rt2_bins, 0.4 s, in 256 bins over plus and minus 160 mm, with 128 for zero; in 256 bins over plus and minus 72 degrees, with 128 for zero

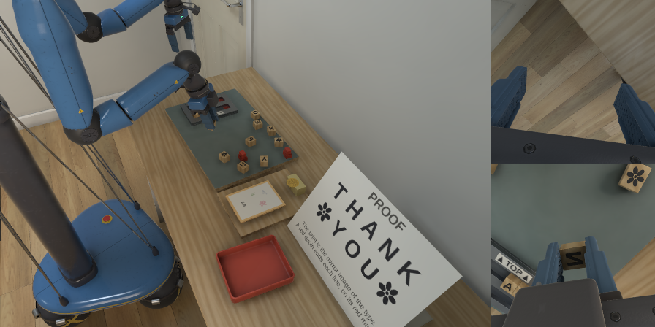R 418 -276 100, 23 -9 -97, -85 -51 -15, 27. L 612 143 160, 9 -4 -100, -93 -35 -7, 94. Camera -132 -1029 817, 49 52 -70, 73 -68 0

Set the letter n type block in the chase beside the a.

0 187 192 122 124 126 170 255 128 128 128 128 128 128 0
